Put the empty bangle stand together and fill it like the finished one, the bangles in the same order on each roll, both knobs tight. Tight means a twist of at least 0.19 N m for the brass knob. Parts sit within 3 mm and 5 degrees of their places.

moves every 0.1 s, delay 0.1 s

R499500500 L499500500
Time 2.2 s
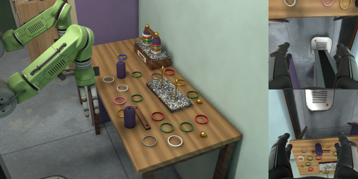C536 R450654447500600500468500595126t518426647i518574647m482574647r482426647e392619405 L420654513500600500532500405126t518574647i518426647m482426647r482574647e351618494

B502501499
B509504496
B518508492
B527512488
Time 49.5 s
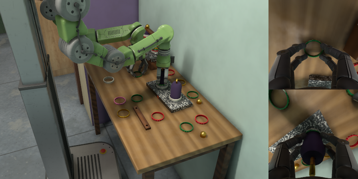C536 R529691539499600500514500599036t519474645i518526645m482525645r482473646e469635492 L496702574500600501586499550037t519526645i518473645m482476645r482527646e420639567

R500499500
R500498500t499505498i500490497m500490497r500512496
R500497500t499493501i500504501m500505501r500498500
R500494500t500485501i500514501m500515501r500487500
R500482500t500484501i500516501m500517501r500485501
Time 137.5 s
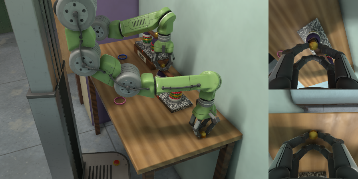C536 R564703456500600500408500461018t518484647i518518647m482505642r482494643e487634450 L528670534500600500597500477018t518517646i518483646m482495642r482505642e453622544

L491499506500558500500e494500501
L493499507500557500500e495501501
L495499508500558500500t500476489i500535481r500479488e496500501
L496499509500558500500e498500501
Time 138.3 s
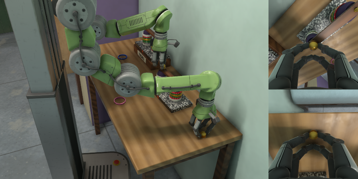C536 R564703456500600500408500461018t518484647i518518647m482505642r482494643e487633450 L525670540499600500466499406018t518517646i518483646m482495642r482505642e449622545

hold
L499499500500500500500i500534482r500480489
hold
hold
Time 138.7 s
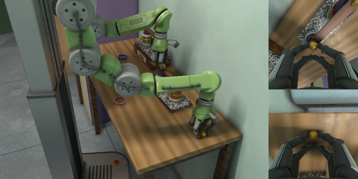C536 R564703456500600500408500461018t518484647i518518647m482505642r482494643e487633450 L525670540500600500461500408018t518517646i518483646m482495642r482505642e449622545

L499499500500499500500t500482493i500526488m500515492r500485492
L498499500500497500500t500494498i500509497m500505498r500494498
L498499499500491499500t500501500i500499500m500499500r500501500
L498499497500482499500t500501500i500499500r500501500
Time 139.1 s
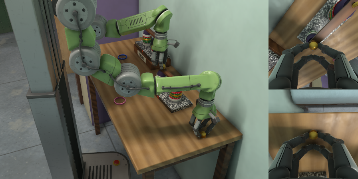C536 R564703456500600500408500461018t518484647i518518647m482505642r482494643e487633450 L525670540500600500465500406020t518518647i518482647m482494643r482506643e449621545

L498500495500465500500t500501500i500498500m500499500r500502500
L499500492500450500500t500502500i500498500m500498500r500502500
L501500491500443500500t500505500i500495500m500492501r500508501
L502499492500442500500t500506499i500495499m500488502r500512502
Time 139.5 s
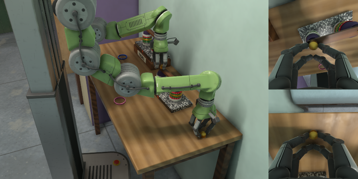C536 R564703456500600500408500461018t518484647i518518647m482505642r482494643e487633450 L524670537500600500523500403025t518521647i518479647m482492643r482508643e449625545

L504499493500442500500t500504500i500497500m500488503r500512503
L505500494500442500500t501500500m500491502r500509502
L506500495500442500500t500499500m500494501e512506498
L507499497500442500500r500503501e511501498
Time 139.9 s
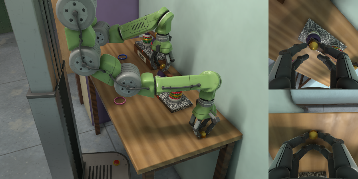C536 R564703456500600500408500461018t518484647i518518647m482505642r482494643e487633450 L527670534500600500590500457033t519525647i518476647m482479646r482521646e453629544

L508499499500442500500m500498501r500502501e511500499
L508499501500442500500e509500499
L507499503500442500500r500501500e508500500
Re501497500 L506500505500442500500e507500500
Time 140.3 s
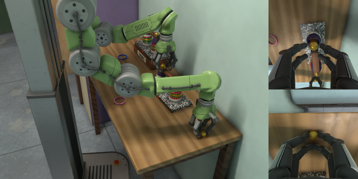C536 R564703456500600500408500461018t518484647i518518647m482505642r482494643e487634450 L531670534500600500591500542033t518524646i518476647m482476647r482523647e457630544

L505500507500442500500e507501501
L504499508500442499500e505501501
L502499508500443499500e502500501
L500499508500442500500e502500501
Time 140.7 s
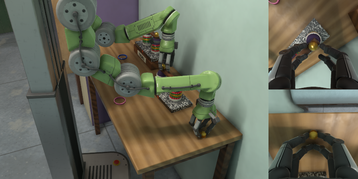C536 R564703456500600500408500461018t518484647i518518647m482505642r482494643e487633450 L533670537500600500525500597033t518524646i518476647m482476647r482524646e459630544

L498500509500442500500e500500501
L496500509500442500500e498500502
L494499508500442500500e497501501
L493499506500442500500e496500501
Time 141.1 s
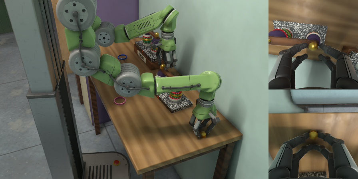C536 R564703456500600500408500461018t518484647i518518647m482505642r482494643e487633450 L532670541500600500441500581033t518524646i518476647m482476647r482524646e459630545

L492499504500442500500e494499501
L491499503500442500500e493500501
L490500501500443500500e493501500
L490500500500442500500e494502500
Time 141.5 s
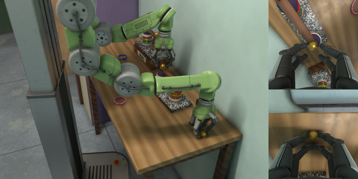C536 R564703456500600500408500461018t518484647i518518647m482505642r482494643e487633450 L529670543500600500400500506033t518524646i518476647m482476647r482524646e456630545

L491499498500442500500e494504500
L492500496500446500500
L495500497500466500500
hold
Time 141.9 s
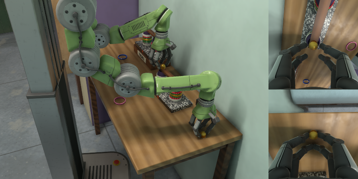C536 R564703456500600500408500461018t518484647i518518647m482505642r482494643e487634450 L526670542500600500427500432033t518524646i518476647m482476647r482524646e453632545

hold
L499499500500500500500
Lt500498500i500503500m500503500r500498500
L498499500500501500500t500492500i500509500m500506500r500492500
Lt500489500i500507500r500490500
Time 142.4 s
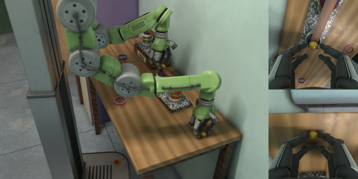C536 R564703456500600500408500461018t518484647i518518647m482505642r482494643e487634450 L526670542500600500430500429032t518524646i518476647m482477647r482524646e453633545

L499500500500502500500t500496500i500506500m500506500r500495500
Lt500501500i500500499m500506500r500495500
L500500500500502500500t500493498i500512496m500510497r500492497
L500500500500504500500t500480492i500528487m500524488r500475488
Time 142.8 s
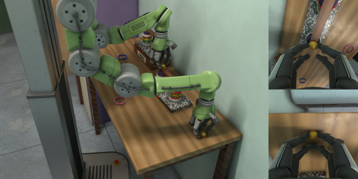C536 R564703456500600500408500461018t518484647i518518647m482505642r482494643e487634450 L526670542500600500428500430022t518519647i518480647m482484647r482516647e453633545

L500499501500509500500t500470484i500541476m500535477r500465477
L501499501500517500500i500539477m500527482r500473482
L504499502500533500500t500474487i500537480m500523486r500477486
L506499503500549500500t500475488i500535481m500521488r500479488
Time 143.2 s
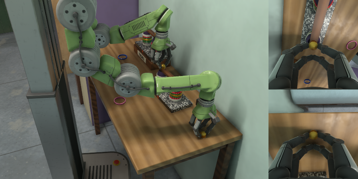C536 R564703456500600500408500461018t518484647i518518647m482505642r482494643e487634450 L526670542500600500418500442017t518516646i518483646m482495642r482504642e453632545

L508499502500556499500t500476489i500535482m500520489r500480489
L508499500500558499500t500477489i500534483m500519489r500481489
Re501501500 L508499497500558500500i500533484m500519490r500481490e506487499
Re501502500 L507499495500558500500t500478490i500532485m500518491r500482491e506486499
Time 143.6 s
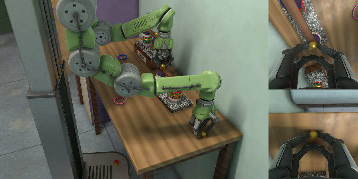C536 R564703456500600500408500461018t518484647i518518647m482505642r482494643e487634450 L530670543500600500402500518018t518516646i518482646m482494642r482505642e455628545

Re501502500 L505499494500558500500i500531485m500517491r500483491e504488499
Re501502500 L504499492500558500500t500479491i500530486r500484491e504490499
L502499491500557500500t500480491i500529486m500516491
L500499491499557500500t500480491i500528487m500515492r500486492
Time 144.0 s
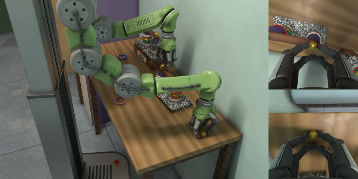C536 R564703456500600500408500461018t518484647i518518647m482505642r482494643e487634450 L533670541500600501451499587018t518516646i518482647m482494643r482505642e457623545

L498499491499557500500t500481492i500527488m500514493r500487493
L496499491500558499500i500526488m500513493e499501499
L494499491500558499500i500526489m500513494r500488494e498505499
L492499493500558500500t500482492i500525489m500512494e497502499
